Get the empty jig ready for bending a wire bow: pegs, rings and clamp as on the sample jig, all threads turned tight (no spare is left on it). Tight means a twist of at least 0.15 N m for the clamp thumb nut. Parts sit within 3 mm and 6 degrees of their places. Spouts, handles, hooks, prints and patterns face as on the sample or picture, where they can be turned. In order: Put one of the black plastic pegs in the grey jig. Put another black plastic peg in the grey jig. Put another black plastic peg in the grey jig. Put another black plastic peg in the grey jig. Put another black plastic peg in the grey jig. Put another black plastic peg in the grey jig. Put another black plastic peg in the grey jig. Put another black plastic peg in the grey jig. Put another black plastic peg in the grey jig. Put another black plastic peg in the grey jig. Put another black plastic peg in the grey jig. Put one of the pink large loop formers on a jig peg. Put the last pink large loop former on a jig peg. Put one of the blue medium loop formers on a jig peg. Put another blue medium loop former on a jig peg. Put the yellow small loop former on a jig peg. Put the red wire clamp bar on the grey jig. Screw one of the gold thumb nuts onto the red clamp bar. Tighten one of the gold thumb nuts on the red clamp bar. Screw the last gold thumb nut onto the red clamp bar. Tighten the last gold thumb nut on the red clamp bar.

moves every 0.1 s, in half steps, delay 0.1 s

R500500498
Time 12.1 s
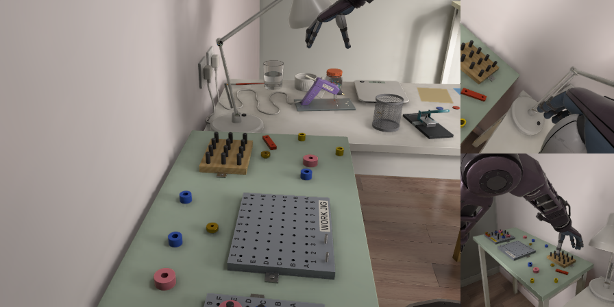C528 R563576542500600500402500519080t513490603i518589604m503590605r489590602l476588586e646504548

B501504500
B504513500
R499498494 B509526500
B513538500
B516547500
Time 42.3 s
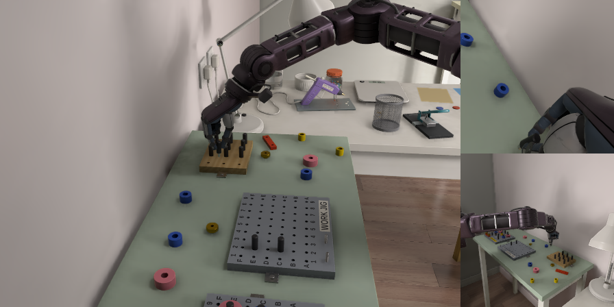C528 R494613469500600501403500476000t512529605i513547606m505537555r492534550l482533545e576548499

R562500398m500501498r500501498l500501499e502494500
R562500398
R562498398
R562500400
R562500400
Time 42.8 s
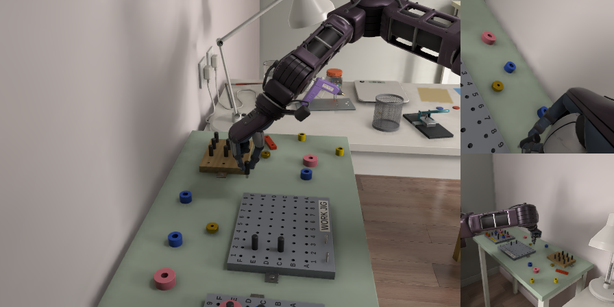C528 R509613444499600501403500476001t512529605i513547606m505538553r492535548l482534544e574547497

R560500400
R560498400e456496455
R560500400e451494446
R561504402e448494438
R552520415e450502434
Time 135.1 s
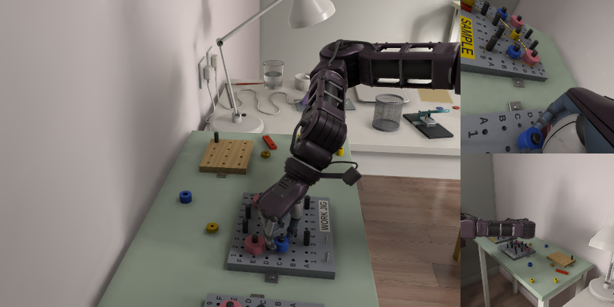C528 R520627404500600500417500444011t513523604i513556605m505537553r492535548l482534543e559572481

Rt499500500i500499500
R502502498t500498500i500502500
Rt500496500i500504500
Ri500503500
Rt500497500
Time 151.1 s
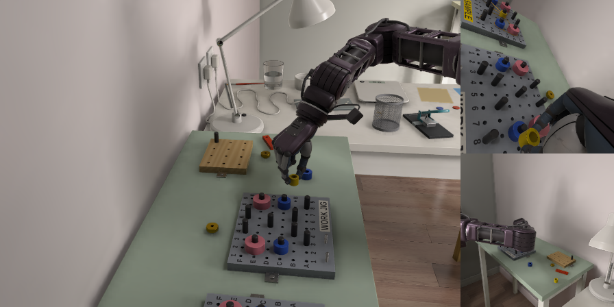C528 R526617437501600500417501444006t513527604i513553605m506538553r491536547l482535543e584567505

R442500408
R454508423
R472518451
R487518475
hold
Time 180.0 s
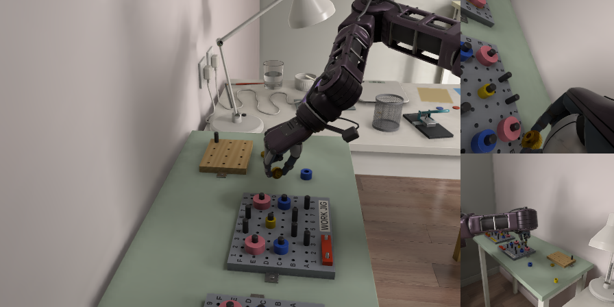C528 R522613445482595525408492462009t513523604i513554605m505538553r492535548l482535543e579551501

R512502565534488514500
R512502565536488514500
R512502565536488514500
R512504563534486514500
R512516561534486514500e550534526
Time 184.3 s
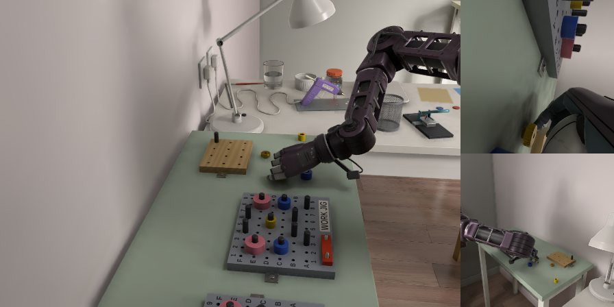C528 R525632472452560564420500440021t512516604i513562605m505537562r492533555l482533550e593571509

R500492500493498493500
R500486500484496486500
R498484500477496481500
R498486500473496477500
R498486500471496475500
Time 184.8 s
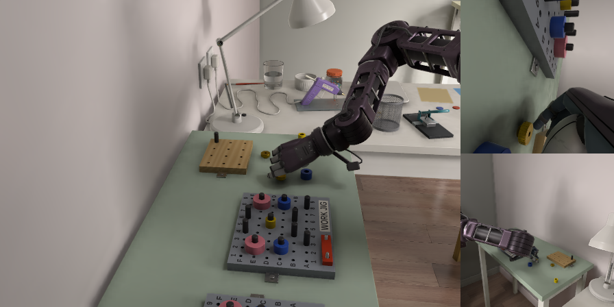C528 R525631472458572555421501438021t512516604i513562605m505537562r492533555l483533550e597566511

R498484502469496474500
R498486502469494474500
R496486500469494474500
R496488500471496473500e502478500
R498488500471496473500e502488500
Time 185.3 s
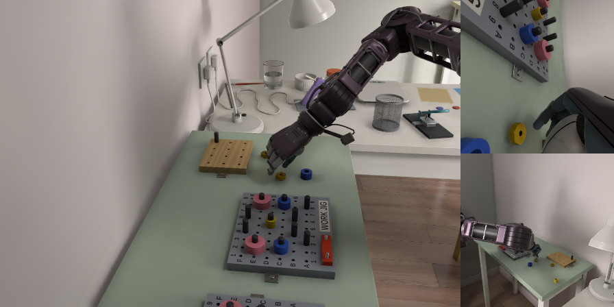C528 R525628472474591532424502435021t512516604i513562605m505537562r492533555l483533550e600559512

R498488500469496474500e504500501
R498488498469496474500e496504499
R498490498469496474500
R498492496471494475500
R500494496480496484500
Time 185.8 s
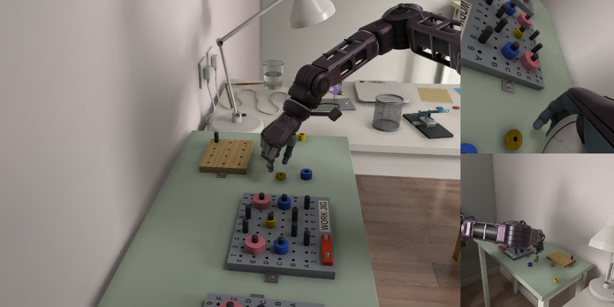C528 R525626472495600506427501432021t512516604i513562605m505537562r492533555l483533550e599559512

hold
hold
hold
hold
R505512495t500503500i500497500
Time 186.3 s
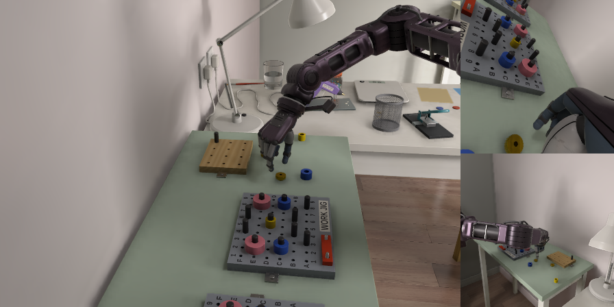C528 R525625472500600500428500431021t512516604i513562605m505537562r492533555l482533550e598560512

R511526493t501507499i501493499m500500499r500501499l500500499
R511532493t500502500i500498500m500500501r500501500l500499500
R507530495t500506499i500494499m500500499r500500499l500500499
R502520498t499502501i499497501m500500501r500500501l500500501
R500510498
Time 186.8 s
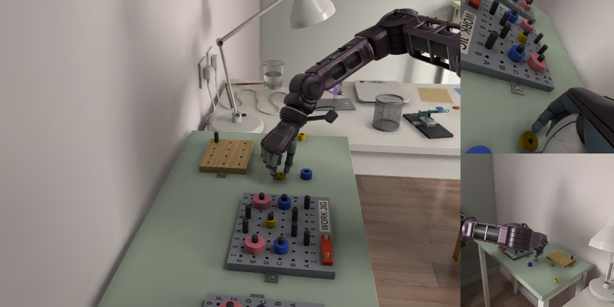C528 R526632471500600500428500431012t513522604i513556605m505537562r492534555l482533549e598562512

Rt500502500i500502500
Ri501497499
Rt501507498i502492498m500500498r500500498l500500498
Rt501510497i502488497m500500497
Rr500500497l501500498
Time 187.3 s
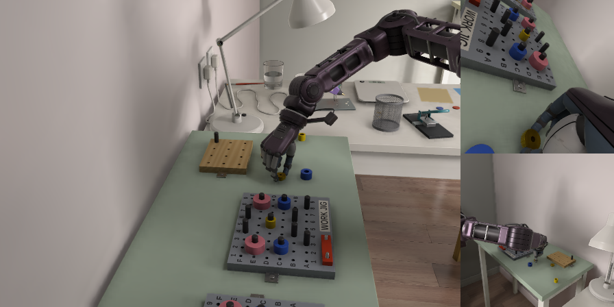C528 R526632471500600500428500431009t513524604i514555605m505537561r492534554l482533549e598562512

Rt501511497i501489497m500500497l501500498
Rr499500498
R502488498m500500497r499500498l500500498
R502468498r500500498l500500498
R501444492500496500500
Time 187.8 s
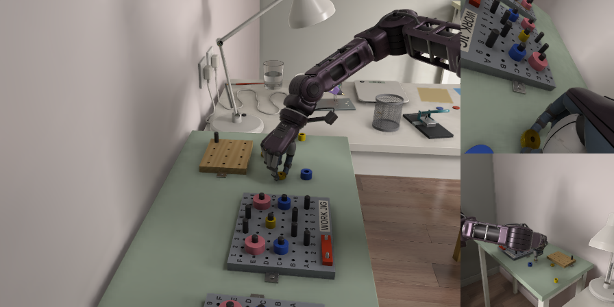C528 R526630471500600500428500431009t513524604i514554605m505537557r492534551l482533546e599561512

R504426481500488500500m500500497r500500498l500500498e504472500
R507430455500482500500
R513454422500476500500
R517478395500474500500m500501498r500501498l500501499
R520492381500474500500
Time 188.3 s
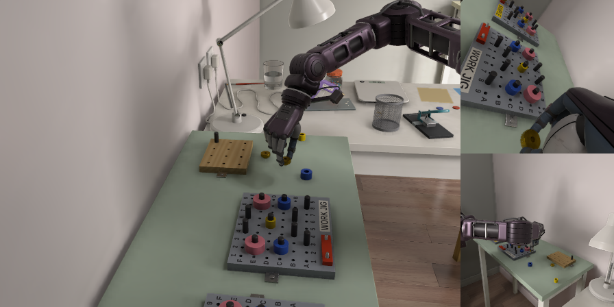C528 R529617457500600500440500420009t513524604i513554605m505537554r492534549l482533544e595556510

R521498379500474500500e436480468
R521500379500472500500
R520500381500472500500t502511497r500501499l500501499
R519500379500472500500
R519500379498474498500
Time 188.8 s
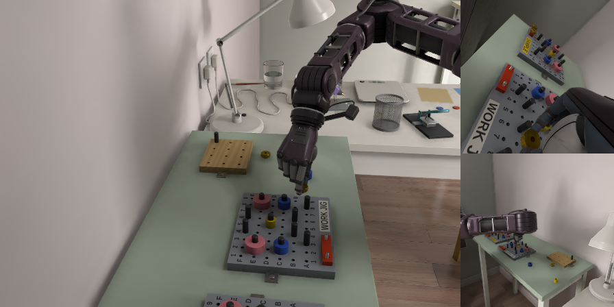C528 R533617427500600501460501408010t513524604i513554605m505538553r492535547l482535543e577552500

R521498379498474500500e423490431
R522502382500474500500e426490424
R520506383500474500500e427496414
R517518405500478500500e443510428
R511530440498484500500e464520454
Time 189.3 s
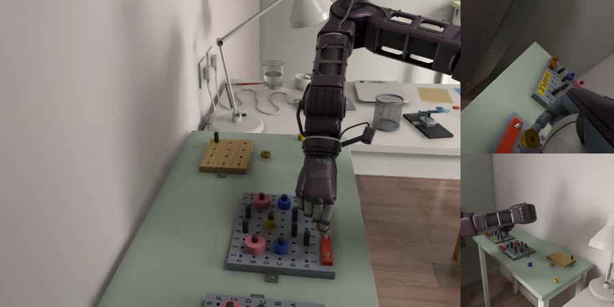C528 R538618399500600501481501402009t513524604i513554605m505538553r492535547l482535543e559551481

R507530473498490500500
hold
hold
hold
hold
R500500498
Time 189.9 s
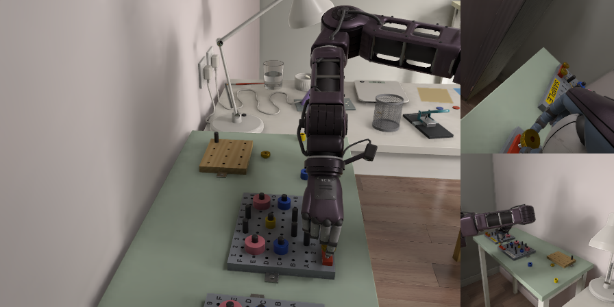C528 R539622396500600500485500401009t513524604i513554605m505538553r492535547l482535543e557554478

R500502498
R500504496
R500508498
R500510498
R500510498
R502506498
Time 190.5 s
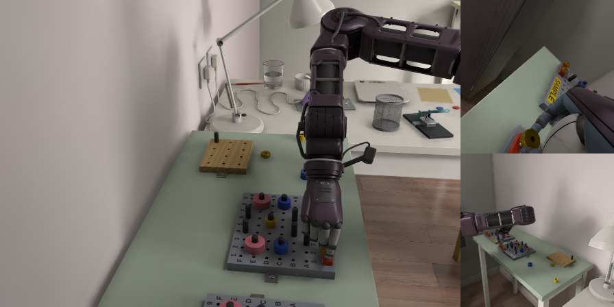C528 R538624396500600500486500401009t513524604i513554605m505538553r492535547l482535543e557555478

R502504498
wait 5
R501500496
hold
hold
R502502498502530500500t501514496i502487496r499501500e505522511
R502502498502558500500t502523492i503479491m500500501
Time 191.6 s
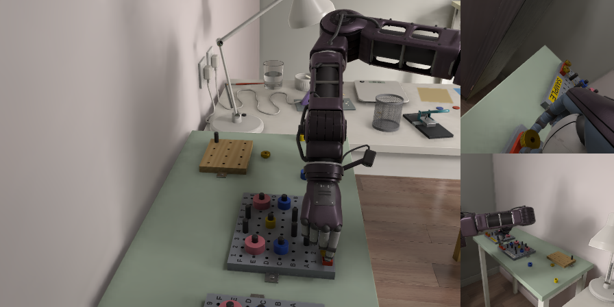C528 R538625396500600500484500401010t513523604i513554605m505538553r492535547l482535543e557557478

R502502498500580500500t503528489i504474488
R502500498500584502500t504525490i504477489m500500501
R502498500498566502500t502511497i502489497m500500499
R504498502498534502500t501499500i501501500m500500499
R507498505t501497500i501503500
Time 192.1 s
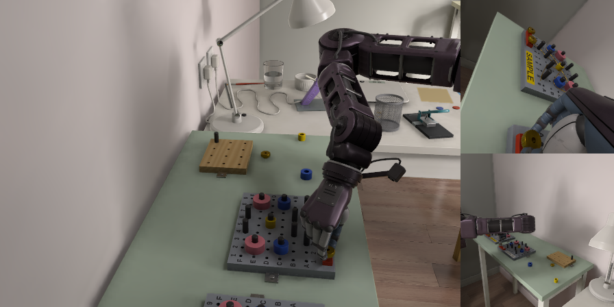C528 R539625396500600500432500426009t512524604i513554605m505538553r491536547l482535543e557567480

R509498507t500495500i500504500
R508500513t500490500i500508500m500499503r500500501l500500501
R505500524i500508500m500499506r500498505l500500503
R504500530i499506499m500498506r500499503l500499503
R506500530m500500505r500499505l501498504
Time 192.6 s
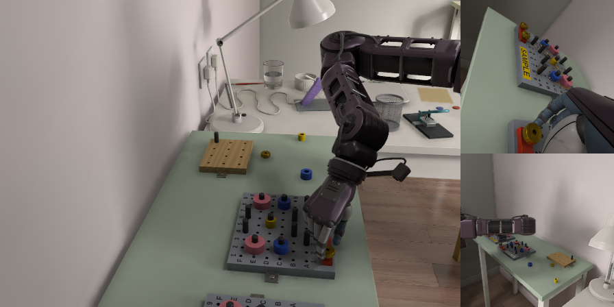C528 R540625399500600500431500427023t512516604i513566606m505537555r491536549l481535544e559567482

R513500523m500500504r500499504l500499503
R520500516i500496500m500501503
R527500507i501495500r500499502l500500501
R532500496i502494501m500500501l501500501
R532500480i502493501r500500501
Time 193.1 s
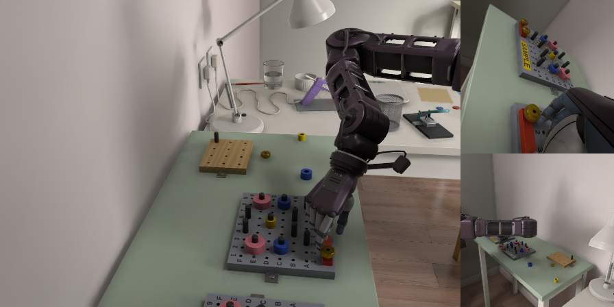C528 R543625405499600500431500428027t512513604i511569605m505537562r491533555l481533548e563567488

R524500469i502497501
R508500465l500500501
R496500468i501502500
R485500476i500503500
R478502485i500504500
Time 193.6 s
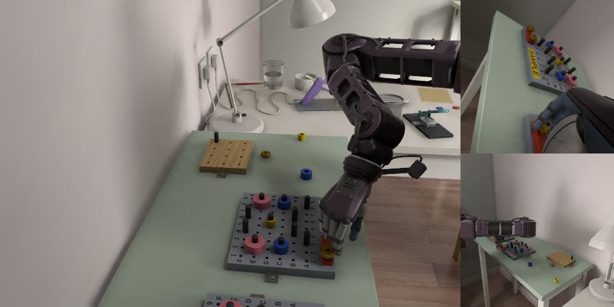C528 R546625399500600500431500427023t512513604i514562605m505536562r491534555l482533550e559569482

R475500493i499504500l501499500
R472500503i499505500
R475500513i498504500
R482500520
R493500525
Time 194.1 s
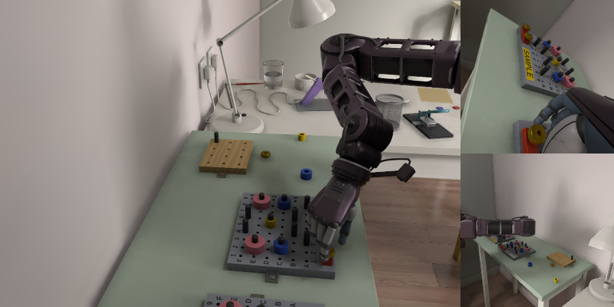C528 R541625399500600500431500427026t512513604i513568605m505536562r491533555l482533550e560568483

R503500526i499498500
R513500523i499497500
R522500517i500495500e514494516
R527500507
R532500494i502494500
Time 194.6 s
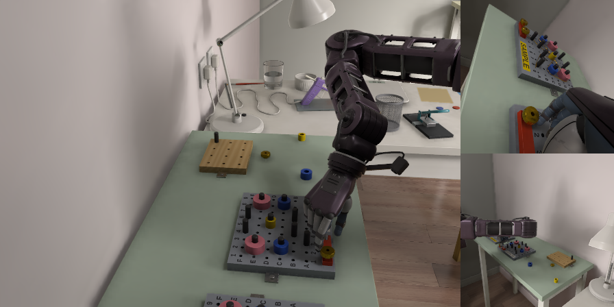C528 R542625405500600500431500428027t512513604i511569605m505536562r491533555l482533550e563567488

R530502482i502495500
R523502471
R508500467i501501500
R496500466
R485500476i500504501
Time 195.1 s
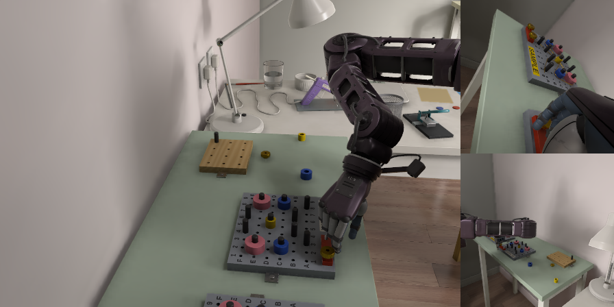C528 R547625400500600500431500428023t512513604i513561605m505536562r491533555l482533550e560569483

R478500485i500505501
R475500495
R472500503i499506500
R475500513
R482500520i498501499
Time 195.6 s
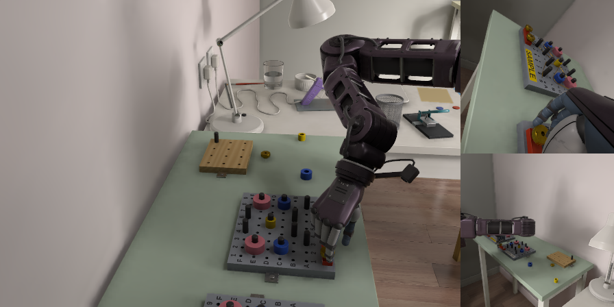C528 R542625398500600500431500427026t512513604i514567606m505536562r491533555l482533550e559568482

R493500523
R501500524
R513500523i499497500
R522500517i500495500
R529500507i500494500
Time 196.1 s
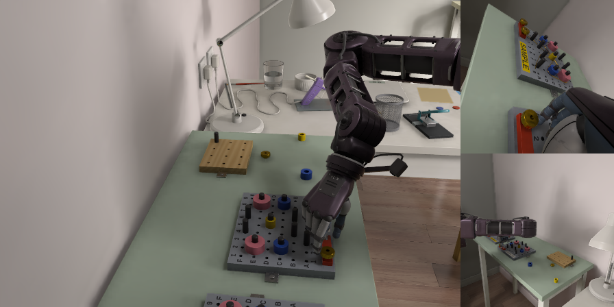C528 R541625404500600500431500428027t512513604i511571605m505536562r491533555l482533550e563568487

R532500496i502493500e500498500
R528500482i502495500e490500487
R522500469e483508480
R508500467e481508474
R496500468
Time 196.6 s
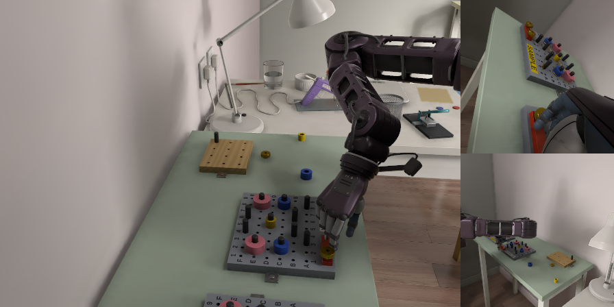C528 R547625401500600500431500428023t512513604i513561605m505536562r491533555l482533550e561569484

R485500476i500503501
R478500485i500505501
R475500493i499506501
R472500503
R475500513i498504500
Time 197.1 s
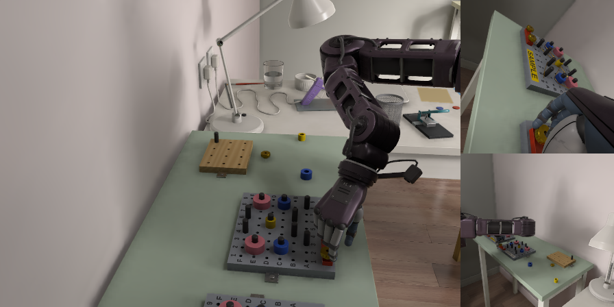C528 R543625397500600500431500427025t512513604i514566606m505536562r491533555l482533550e559568481

R483502522
R493502525
R503500524i499498500
R513500521
R520500518i500495499
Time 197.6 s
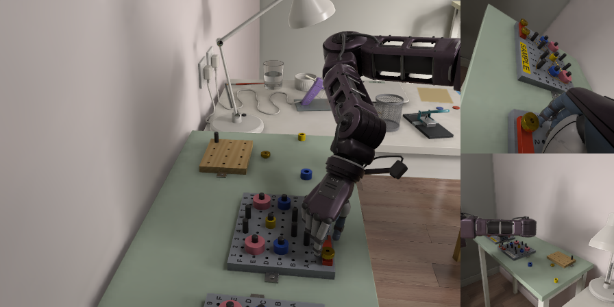C528 R540625403500600500431500428027t512513604i512570606m505536562r491533555l482533550e562568486

R529500509i501494499
R534500498i502493499
R532500482i502493500
R522500469i502496500
R508500465i501500501
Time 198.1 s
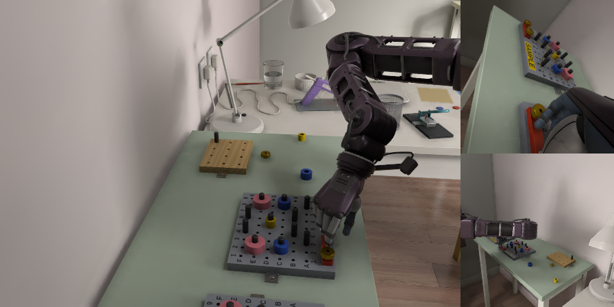C528 R546625403500600500431499428023t512513604i512562605m505536562r491533555l482533550e562570486

R496500466e476496469
R487500473i500503501e481492474
R477500481i500503500e488496481
R475500491i500504500e495496495
R472500503i499506500
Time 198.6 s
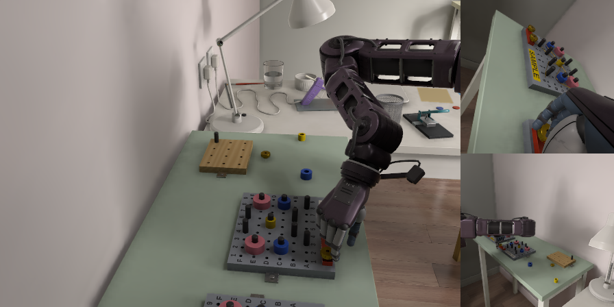C528 R544625397500600500431500427022t512513604i514560605m505536562r491533555l482533550e558569481

R477500509i498508500
Ri498508500
Ri498507500
Ri497507500
R491500505i496507500
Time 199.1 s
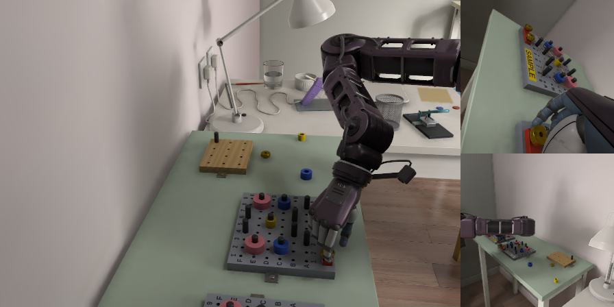C528 R542625397500600500432500427024t512513604i515564605m505536562r491533555l482533550e559568481

R489500507i495507500
R492500513i497501500
R494500521i500497500
R501500526i501495500
R507500525i502496500
